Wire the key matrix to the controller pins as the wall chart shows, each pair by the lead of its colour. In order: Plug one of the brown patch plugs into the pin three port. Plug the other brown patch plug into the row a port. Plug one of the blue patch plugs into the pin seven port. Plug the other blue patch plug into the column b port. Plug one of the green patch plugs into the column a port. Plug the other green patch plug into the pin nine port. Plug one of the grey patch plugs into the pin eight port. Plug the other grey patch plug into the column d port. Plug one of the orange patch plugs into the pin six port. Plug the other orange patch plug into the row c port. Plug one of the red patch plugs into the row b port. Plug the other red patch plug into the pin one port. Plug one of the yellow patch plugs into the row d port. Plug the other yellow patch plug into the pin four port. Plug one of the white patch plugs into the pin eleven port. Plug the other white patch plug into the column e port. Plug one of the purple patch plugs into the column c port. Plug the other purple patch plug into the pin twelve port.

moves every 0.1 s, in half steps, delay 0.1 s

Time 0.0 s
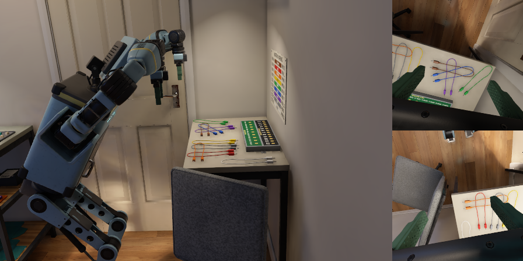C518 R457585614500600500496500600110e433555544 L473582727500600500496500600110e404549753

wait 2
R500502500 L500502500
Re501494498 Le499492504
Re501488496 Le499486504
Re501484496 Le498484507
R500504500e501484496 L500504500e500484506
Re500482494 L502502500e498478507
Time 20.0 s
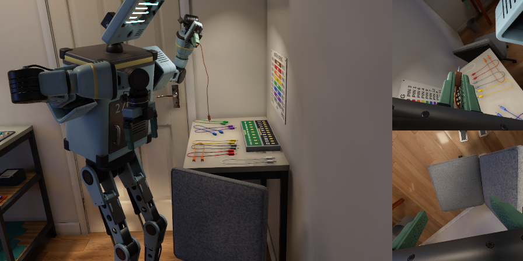C518 R451600528500600500552500585110e381541496 L498538704512550414445575536011e465581762

hold
hold
hold
hold
hold
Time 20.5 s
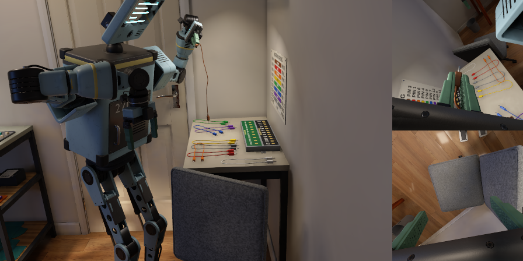C518 R451600528500600500552500585110e381541496 L498538704512550414445575536011e465581762

hold
hold
hold
hold
hold
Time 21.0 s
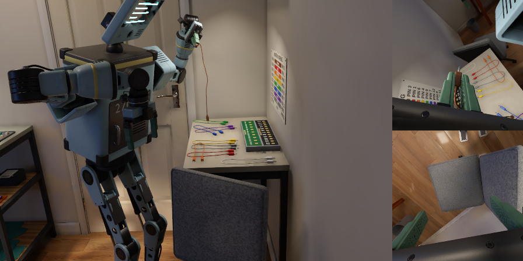C518 R451600528500600500552500586110e381541496 L498538704512550414445575536011e465581762

hold
hold
hold
hold
hold
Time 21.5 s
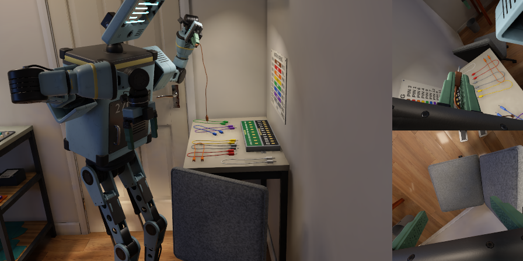C518 R451600528500600500552500585110e381541496 L498538704512550414445575536011e465581762

hold
hold
hold
hold
hold
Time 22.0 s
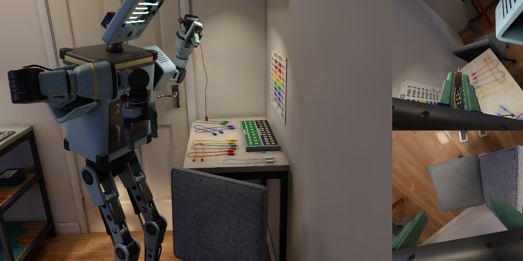C518 R451600528500600500552500585110e381541496 L498538704512550414445575536011e465581762

hold
hold
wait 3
L495500487
L489500474
L486500469
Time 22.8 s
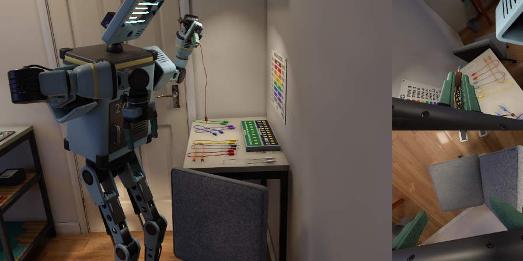C518 R451600528500600500552500586110e381541496 L498538703512550414445575536011e465581762

L486500469
L486500469
L488500468
L488506468
L486510469e489502505
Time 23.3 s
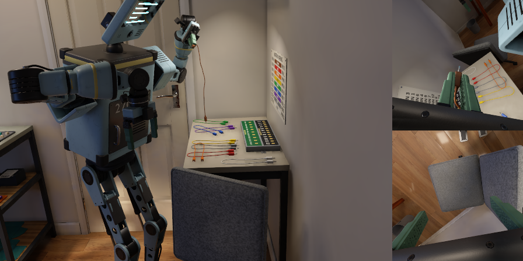C518 R451600528500600500552500585110e381541496 L494538694512550414445575536011e466580762

L486516470e484506504
L486522470
L486530469
L488538470
L493548479
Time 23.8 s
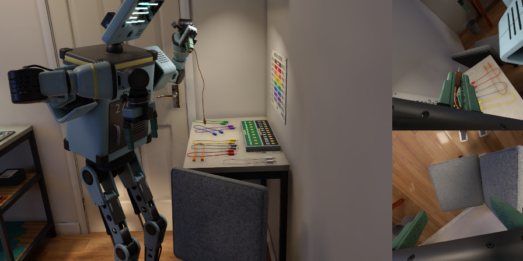C518 R451600528500600500552500586110e381541496 L491543685512550414445575536011e463583762

L495556487
L497554495
L498552500
L502568501
L509586504
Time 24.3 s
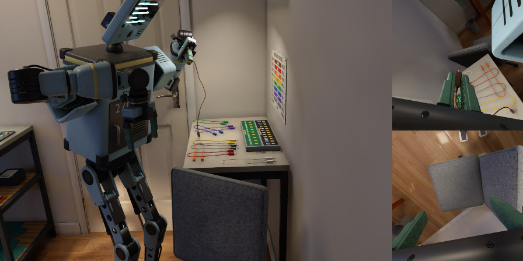C518 R451600528500600500552500586110e381541496 L489557681512550414445575536011e454593761

L523598509
L536604513
L552600518503498497500
L566592523506498490500
L577582528515500478500
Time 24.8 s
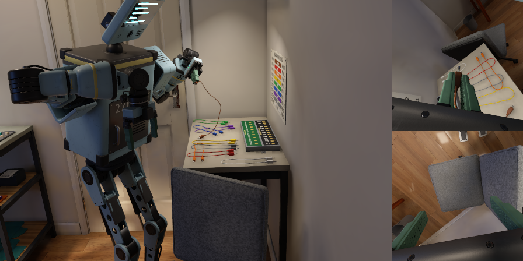C518 R451600528500600500552500585110e381541496 L497584684512550414445576536011e439608755

L584570530523502467500e516500500
L588558529529504460500
L590548531534506454500
L593538532538508453500
L595530532542508454500
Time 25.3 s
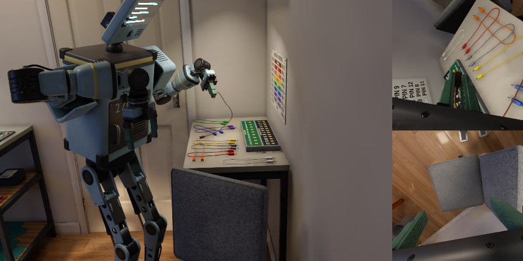C518 R451600528500600500552500586110e381541496 L519603692526561425471579555011e443609754

L595524534544510456500
L595520534545512458500
L597516533545512460500
L599514533546512463500
L601516532546512468500
